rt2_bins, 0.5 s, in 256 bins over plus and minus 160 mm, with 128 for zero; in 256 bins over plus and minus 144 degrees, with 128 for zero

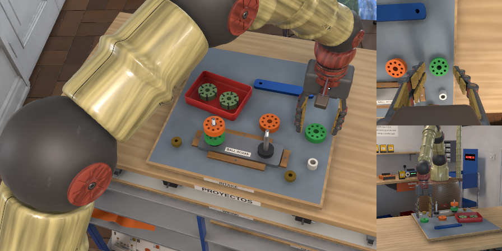R 674 -229 65, 0 0 -100, 11 -99 0, 65. Camera 9 -295 868, 53 34 -78, 44 -90 -9

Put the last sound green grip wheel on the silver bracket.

0 130 129 114 128 128 128 129
